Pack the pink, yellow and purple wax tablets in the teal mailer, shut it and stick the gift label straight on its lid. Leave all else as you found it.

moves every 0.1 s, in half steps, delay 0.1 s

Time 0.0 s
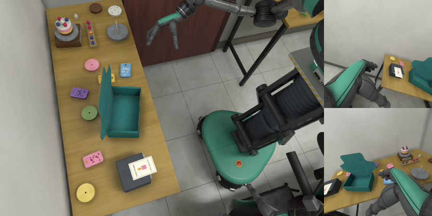C566 R515688409490566425402505518096t515488623i521606624m504606625r487607622l472604602e626676446 L567674258456566561573488567096t515512623i521394624m504394625r487393622l472396602e679676273

hold
R502500494500496500500 L504494501
R506500487502490501500 L508486500
R514502473503480503500 L515474498
R521504456507470504500 L524462497
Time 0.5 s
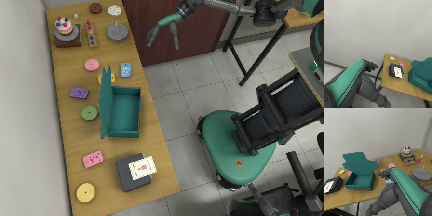C566 R516688407493567426401504513096t515488623i521606624m504606625r487607622l472604602e625676446 L568672258456566561573487567096t515512623i521394624m504394625r487393622l472396602e679676272

R526506441509460505500 L535448496
R532506428509452505500 L541436495
R535506423511446505500 L543430496
R536506421510446507500 L545428497
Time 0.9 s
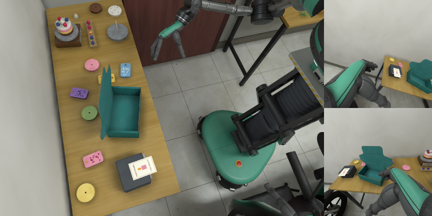C566 R522690394513571431402501482096t515488623i521606624m504606625r487607622l472604602e622675447 L576660257455566560573488567096t515512623i521394624m504394625r487393622l472396602e681674270

R536506419510446507500 L545430497
R536506419510446507500 L545430497
R534506427510450507500 L541434495
R529506436509456505500 L535442496
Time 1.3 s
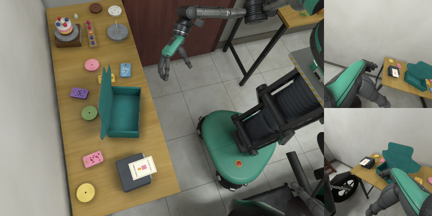C566 R532692375536578449419499441096t515488623i521606624m504606625r487607622l472604602e610672443 L586643256455566560573488567096t515512623i521394624m504394625r487393622l472396602e682670264

R523504450507466504500 L526456497
R514502467503478503500 L517472499
R510500482502488501500 L508484500
hold
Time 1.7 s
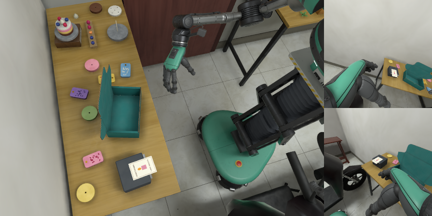C566 R536692368543581460432500427096t515488623i521606624m504606625r487607622l472604602e605671439 L590637255456566561573488567096t515512623i521394624m504394625r487393622l472396602e682667261

L502498501
hold
L500500500
B499498500
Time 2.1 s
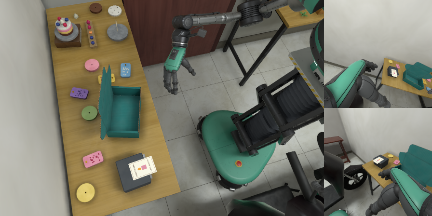C566 R536692368543581460432500427096t515488623i521606624m504606625r487607622l472604602e605671439 L591636256456566561573487567096t515512623i521394624m504394625r487393622l472396602e682667261

B498493501
B496486502
B494479503
B491472503
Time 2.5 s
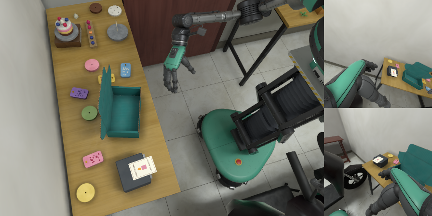C566 R535692372543581461432500427096t515488623i521606624m504606625r487607622l472604602e605671444 L591637260455566561573487567096t515512623i521394624m504394625r487393622l472396602e682667266

B489467503
B488462504
B487458505
B486454506
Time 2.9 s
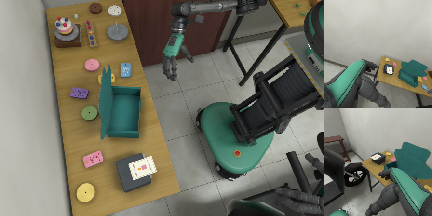C566 R535692388544581461433500426096t515488623i521606624m504606625r487607622l472604602e603671460 L592637276455566560572487568096t515512623i521394624m504394625r487393622l472396602e682667283

B486453506
B486451506
B485451506
B485452506
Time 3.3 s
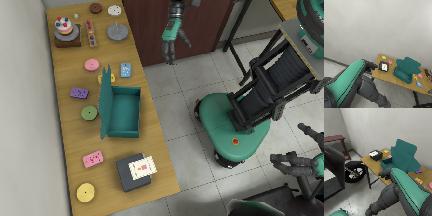C566 R533692405544581461434500425096t515488623i521606624m504606625r487607622l472604602e601671475 L592637294454566559571487569096t515512623i521394624m504394625r487393622l472396602e683667300

B486454505
B487457505
B488461504
B489466504
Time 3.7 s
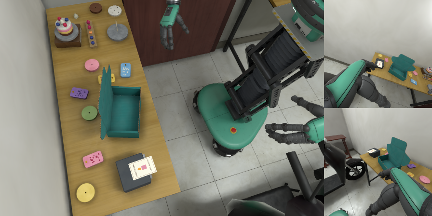C566 R532692423545581462435500424096t515488623i521606624m504606625r487607622l472604602e598671495 L592636314453566558570488571096t515512623i521394624m504394625r487393622l472396602e683667321

B491471503
B493478503
B495484502
B497491501
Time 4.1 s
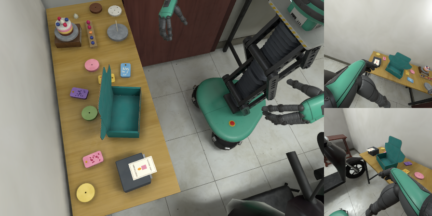C566 R531692434545581462436500423096t515488623i521606624m504606625r487607622l472604602e597671508 L592636326452566558569488571096t515512623i521394624m504394625r487393622l472396602e683667334

B500497500
B504500500
B509500499
B514499498
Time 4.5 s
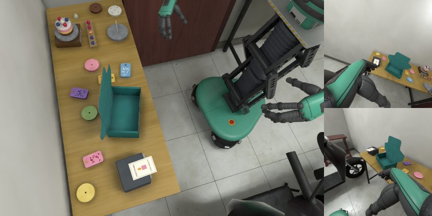C566 R530692435545581462436500423096t515488623i521606624m504606625r487607622l472604602e596671510 L592636326452566558569488571096t515512623i521394624m504394625r487393622l472396602e682667337

B518499497
B522498496
B527498496
B531498495
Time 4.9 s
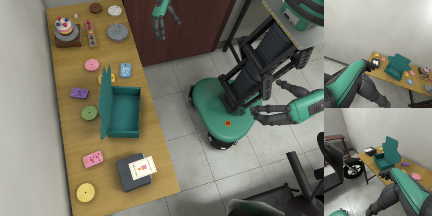C566 R522692434545581462435500424096t515488623i521606624m504606625r487607622l472604602e589671508 L582636324453566558570488570096t515512623i521394624m504394625r487393622l472396602e674667334

B534498495
B536498494
B539497494
B542497493
